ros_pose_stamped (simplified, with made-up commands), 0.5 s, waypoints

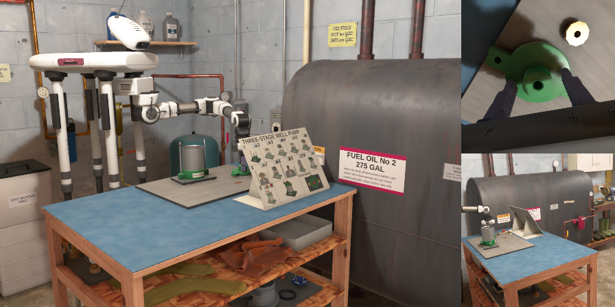R 735 -44 47, 0 0 -100, 30 -95 0, 67. Base. Camera 1122 -1962 542, -22 95 -21, 97 22 -1
pose: {position: {x: 0.7349, y: -0.0437, z: 0.0471}, orientation: {x: -0.989, y: -0.151, z: -0.002, w: 0.002}}
gripper: {position: 0.0674}
base: {forward: 0.0000, left: 0.0000, turn_left: 0.000}

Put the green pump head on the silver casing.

pose: {position: {x: 0.7349, y: -0.0437, z: 0.0471}, orientation: {x: -0.988, y: -0.153, z: 0.001, w: 0.002}}
gripper: {position: 0.0575}
base: {forward: -0.0003, left: -0.0002, turn_left: 0.000}
